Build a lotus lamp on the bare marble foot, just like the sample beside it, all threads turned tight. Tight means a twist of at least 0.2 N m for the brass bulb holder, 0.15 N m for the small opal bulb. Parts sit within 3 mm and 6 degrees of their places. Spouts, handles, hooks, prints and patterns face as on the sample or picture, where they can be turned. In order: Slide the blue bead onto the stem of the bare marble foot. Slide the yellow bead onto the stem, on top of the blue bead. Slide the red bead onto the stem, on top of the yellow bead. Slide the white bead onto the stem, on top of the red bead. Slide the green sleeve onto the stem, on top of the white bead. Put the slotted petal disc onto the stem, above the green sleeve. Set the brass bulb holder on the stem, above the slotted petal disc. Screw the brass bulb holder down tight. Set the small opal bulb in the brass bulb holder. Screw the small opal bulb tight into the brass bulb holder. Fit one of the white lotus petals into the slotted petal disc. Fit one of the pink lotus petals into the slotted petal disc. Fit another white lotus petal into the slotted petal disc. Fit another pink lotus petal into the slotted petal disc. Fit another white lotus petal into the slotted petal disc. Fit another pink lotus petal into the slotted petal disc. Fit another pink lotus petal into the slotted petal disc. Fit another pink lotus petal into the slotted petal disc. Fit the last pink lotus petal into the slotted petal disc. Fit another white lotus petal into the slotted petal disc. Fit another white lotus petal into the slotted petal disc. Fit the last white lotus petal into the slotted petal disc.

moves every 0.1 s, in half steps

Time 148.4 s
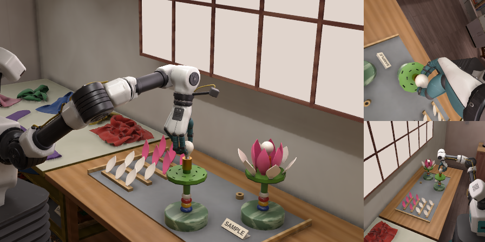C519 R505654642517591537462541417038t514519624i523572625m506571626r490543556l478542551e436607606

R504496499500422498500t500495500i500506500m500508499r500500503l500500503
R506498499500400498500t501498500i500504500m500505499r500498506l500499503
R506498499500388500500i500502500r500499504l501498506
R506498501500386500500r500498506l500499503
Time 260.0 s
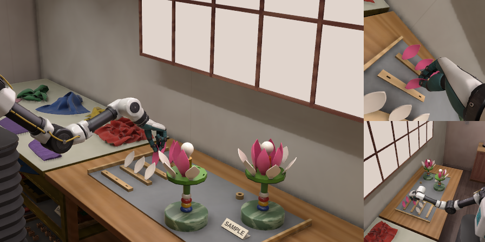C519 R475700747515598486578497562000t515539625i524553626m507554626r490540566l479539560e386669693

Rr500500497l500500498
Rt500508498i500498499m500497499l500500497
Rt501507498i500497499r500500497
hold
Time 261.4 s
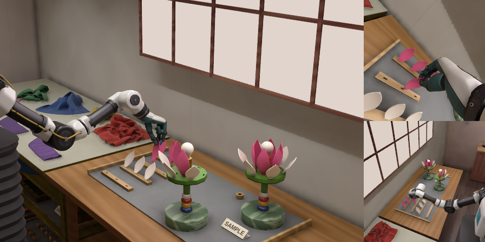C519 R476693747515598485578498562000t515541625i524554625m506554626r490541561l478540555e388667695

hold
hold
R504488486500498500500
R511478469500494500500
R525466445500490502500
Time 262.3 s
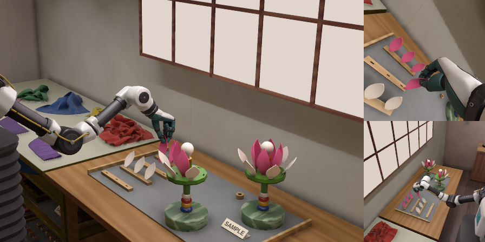C519 R485683729515598487570499571000t515541625i524554625m506554626r490541561l478540555e399666680

R539444407500482502500
R539442405502480500500
R537442405502480500500
R536444402502482500500
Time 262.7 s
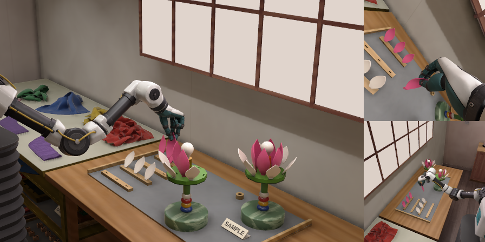C519 R493673710515598489560499580000t515541625i524554625m506554626r490541561l478540555e409660663

R533444404502482498500
R533444404502482498500
R532446402503480496500
R532446400505480497500
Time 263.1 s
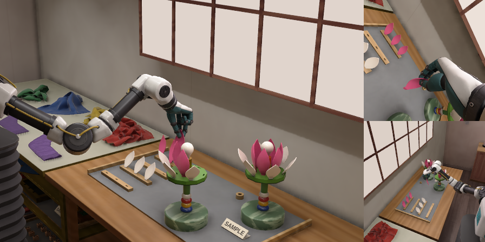C519 R500662691518598493550497587000t515541625i524554625m506554626r490541561l478540555e415650646

R528448399507482495500
R527452397507482495500
R523460396505482493500
R517472406505484493500
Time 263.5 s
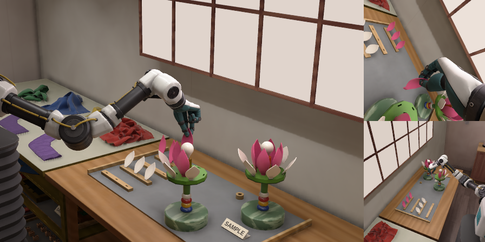C519 R506654671522598499538492592000t515541625i524554625m506554626r490541561l478540555e417639631

R509484420503486494500t500505499i499496499
R504494438503490496500
R499500453502490498500
R497502467
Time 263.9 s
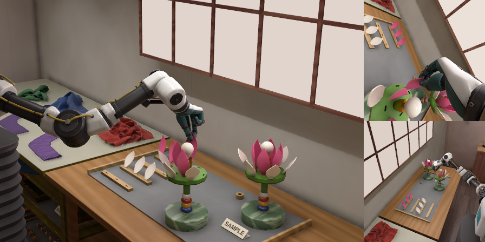C519 R508653658524597503530489595000t515540625i524553626m506554625r490541561l478540555e417633623

R495500479500494500500
R494500489
R495498493500498500500
R495498495
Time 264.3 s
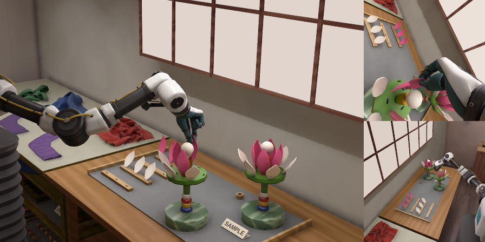C519 R508653655524597504527489596000t515540625i524553626m506554626r490541561l478540555e417632622

hold
hold
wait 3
R494496501
hold
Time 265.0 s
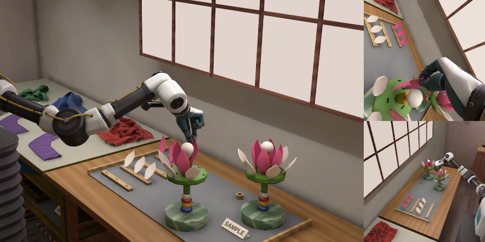C519 R508653655524597504527489596000t515540625i524553626m506554626r490541561l478540555e416631622

R494496501t501506498i499498499
hold
hold
hold
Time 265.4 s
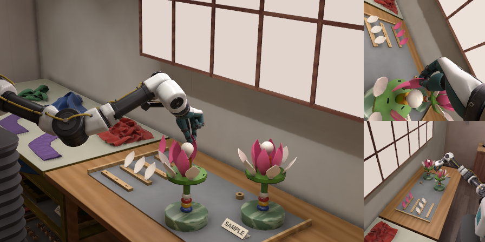C519 R508653655524597504527489596000t515541625i523554626m506554625r490541561l478540555e416631621

R496498501500502502500
R495502503497504504500
R495504505
R495508503
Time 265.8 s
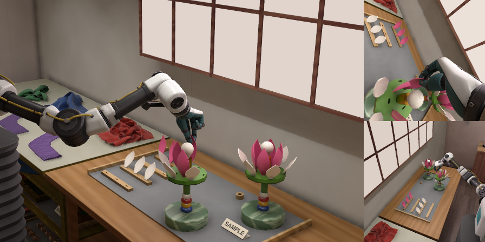C519 R508654655523597503529490595000t515541625i523554626m506554625r490541561l478540555e417632623

R496510499
R494514497
R495516495
R495520495
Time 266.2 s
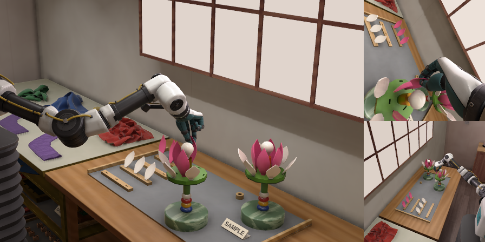C519 R508656655523597503529490595000t515542625i523555626m506554625r490541561l478540555e416632622

R497522495
hold
R496504499
hold
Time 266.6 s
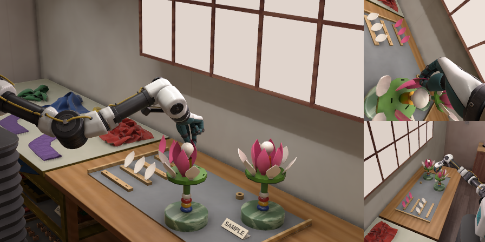C519 R508658655523597503529490595000t515542625i523555626m506555625r490541561l478540555e416633621

hold
hold
R496498499t501503499
R496496501500500500500t500501500i500499500m500499500
R496496501t500499500i500501500m500501500
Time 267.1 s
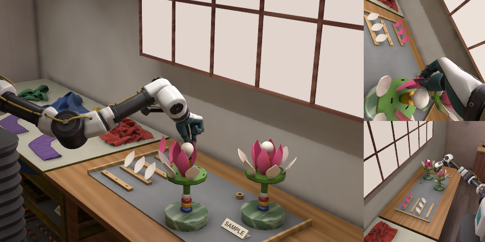C519 R508658655523597503529490595000t515541625i524555626m506555626r490541561l478540555e416633621

R494492501t500497500i500504500m500504500
R489482502t500495500i500506500m500506500
R483468507500498500500t500490500i500509500m500509500r500500502l500500502
R473450514500492498500t500492500i500505500m500505500l500499503
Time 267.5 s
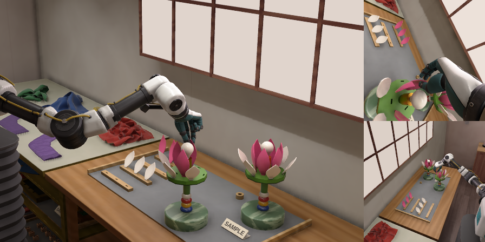C519 R506655655523597503528490595013t515534625i523562626m506562626r490541562l478540556e415632620

R464440525501482494500
R453442543500464490500r500500502l501499503
R444454562500446490500
R440462573500436488500r500500502
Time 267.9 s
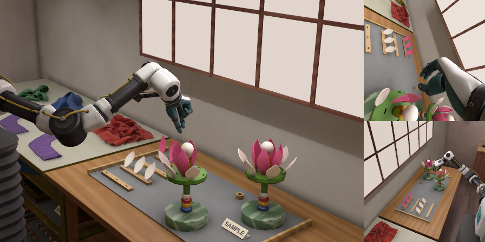C519 R498645665527596510501490599017t515531625i523563626m506563626r490541564l479539559e415630618

R440466573500436486500r500500502
R450472559500448488500
R463480539501464492500
R481488519501480496500
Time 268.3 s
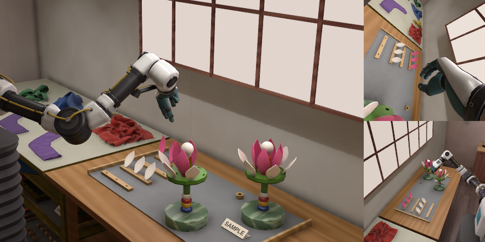C519 R489641676530594519469491595017t515531625i523563626m506563626r490541566l479539560e417631624

hold
hold
hold
hold
B499498500
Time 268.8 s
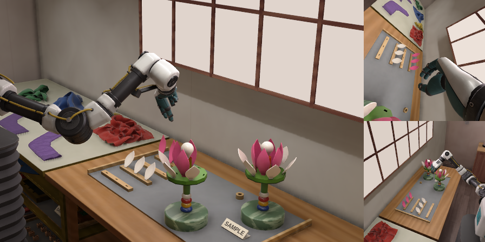C519 R489641676529594519467491594017t515531625i523563626m506563626r490541566l479539560e418631625

B497494500
B494488500
B490481501
B487475501
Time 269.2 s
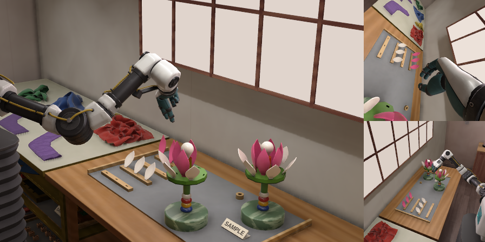C519 R491641672529594519467491594017t515531625i523563626m506563626r490541566l479539560e420631620

B484471501
B483468501
B482466501
R493494505500500500500 B481465501
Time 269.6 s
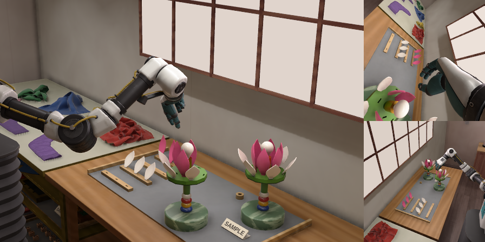C519 R496641657529594519467491594017t515531625i523563626m506563626r490541566l479539560e425631606

B482466501
B483468501
R496496501 B485472501
B487476501
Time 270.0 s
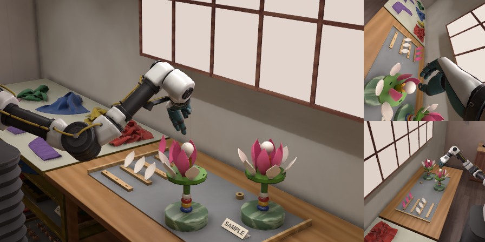C519 R501641643529594520467490594017t515531625i523563626m506563626r490541566l479539560e430631592

B490481501
B493486501
B496493500
hold
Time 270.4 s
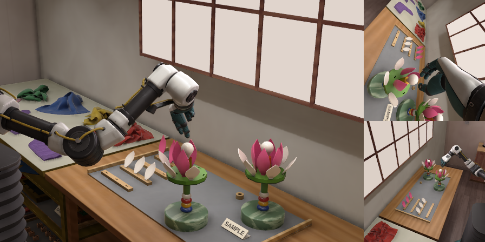C519 R503640636529594520466490594017t515531625i523563626m506563626r490541566l479539560e432631585

hold
hold
hold
hold
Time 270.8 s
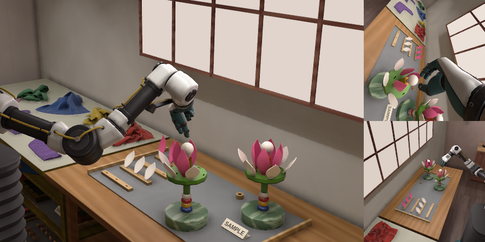C519 R503640637529594520467491594017t515531625i523563626m506563626r490541566l479539560e432631585

hold
hold
hold
hold
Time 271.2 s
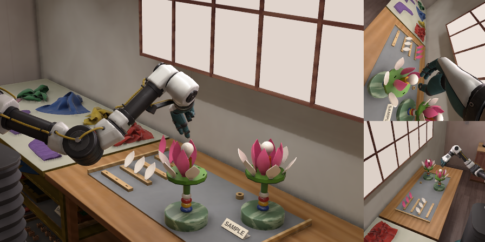C519 R503641637529594520467491594017t515531625i523563626m506563626r490541566l479539560e432631585

hold
R494498501500498500500
R487502508501490496500
R473510518503476492500
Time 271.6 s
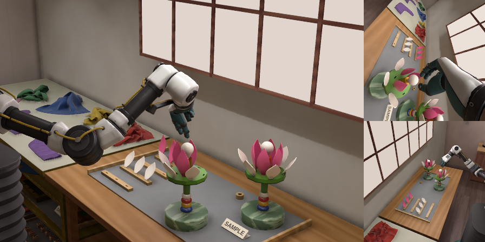C519 R502641637529593521464491593017t515531625i523563626m506563626r490541566l479539560e432632585

R456518532504460486500
R445524538506448485500
R450524535506452485500
R464518525506464489500
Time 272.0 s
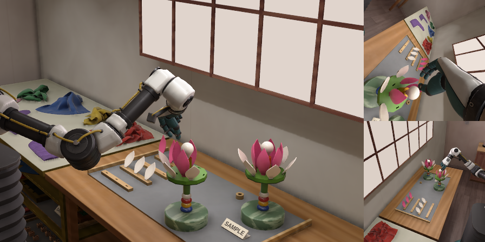C519 R494646644530590533438492578017t515531625i523563626m506563626r490541566l479539560e430634583

R480508513503480492500
hold
hold
hold
hold
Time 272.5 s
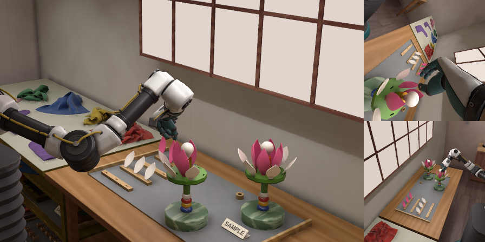C519 R492647646530588536431493572017t515531625i523563626m506563626r490541566l479539560e430635583

R499508506t500506500i500494500m500494500
R504520511
R508532515t500506500i500494500m500494500
R511538518t500506500i500494500m500494500
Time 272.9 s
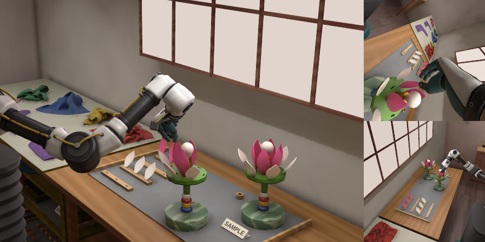C519 R493651648530588536431493572006t515536625i524557626m506557626r490541566l479539560e430637585

R510536516t500506500i500494500m500494500
R506528513t500506499i500494499m500494499
R503514507m500497498
R500506502t501508497m499496498r500500497l500500498
